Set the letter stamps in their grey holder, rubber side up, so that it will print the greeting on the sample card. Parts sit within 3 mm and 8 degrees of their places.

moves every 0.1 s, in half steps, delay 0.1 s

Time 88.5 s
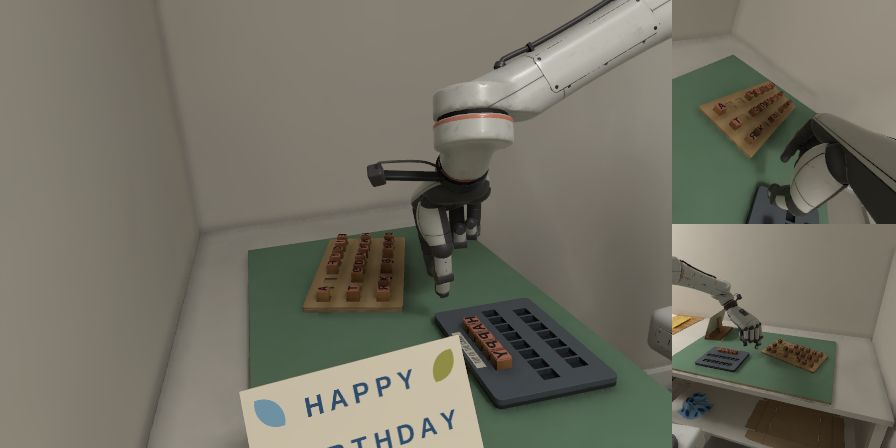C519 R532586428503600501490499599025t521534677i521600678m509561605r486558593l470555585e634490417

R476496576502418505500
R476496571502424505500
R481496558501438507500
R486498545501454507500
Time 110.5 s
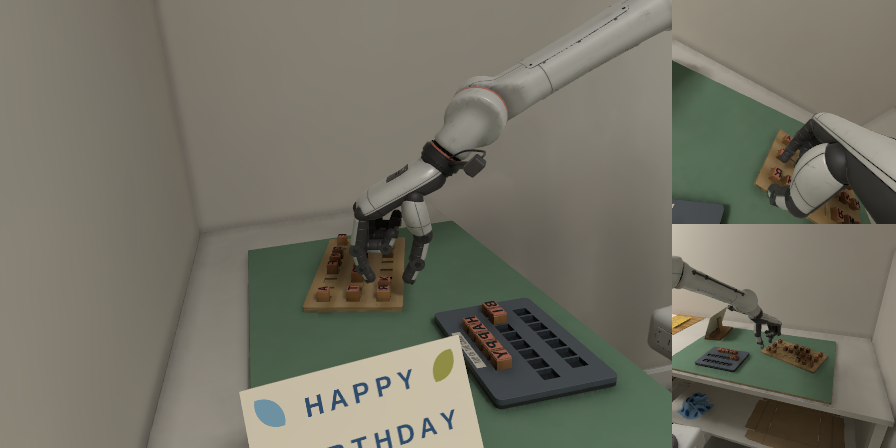C519 R514590437496600501401496514025t522534676i522598678m509562605r486557593l469555585e644487426

R492524507t500504500i500495500
R498518503t500503500i500495500
R501510503t500503500i500495500
R502504501t500503500i500495500
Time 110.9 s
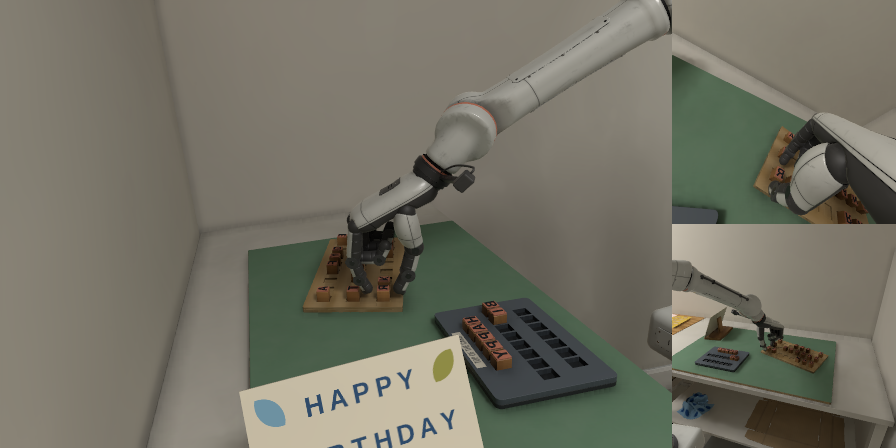C519 R512595438497600501401497514017t522539676i522593678m509562605r486557593l469555585e640488427

Rt499504500i500494500
Rt499504500i500494500
R501498498500498500500t499504500i500494500
Rt500504500i501494500
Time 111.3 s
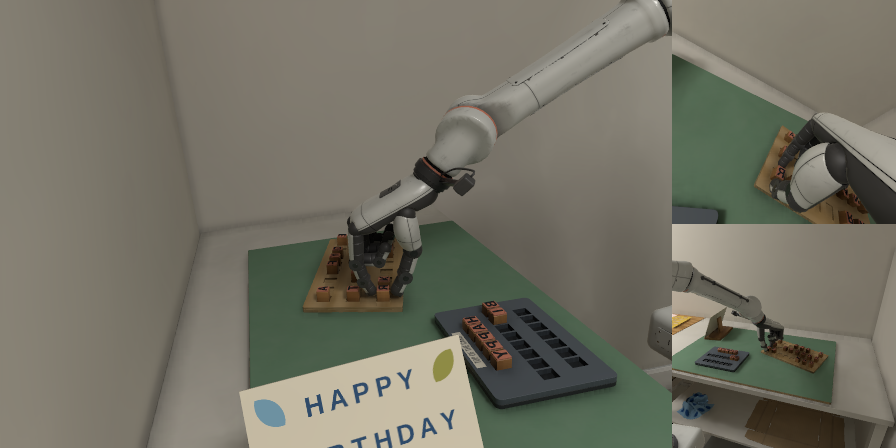C519 R512596439497600501401497514009t521543676i522586678m509562605r486557593l469555585e640488427

R502498501t501500500i500498499
R502494501t501507498i501492497m500500498r500500499l501501499
R503484499t501514496i502486495m500499495r500500496l501501496
R506464497t501519494i503482494
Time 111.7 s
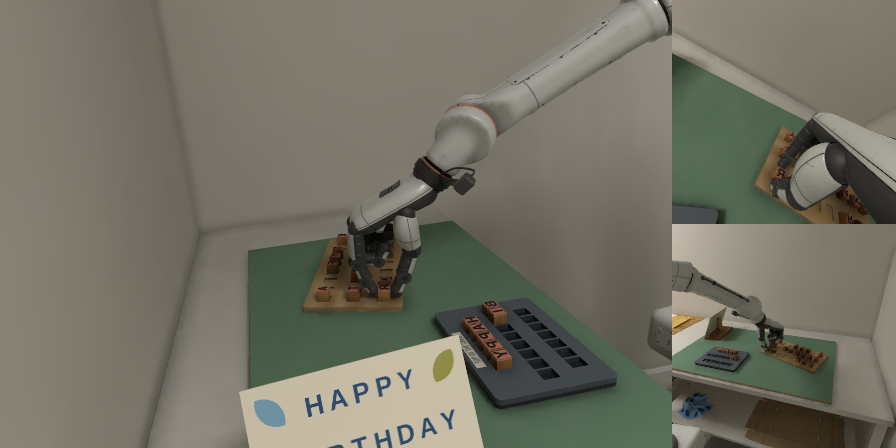C519 R512596438497600500401497514007t522544677i522583678m509562605r486557593l470555584e640488427

R515450490501498498500i503483494m500500495r500500496l501501496
R532454475505492496500t502519495i503483494m500500495r500500496l501501496
R554468457507488495500i503482494r500500496
R571484443508484493500m500500496r500501496l500501497
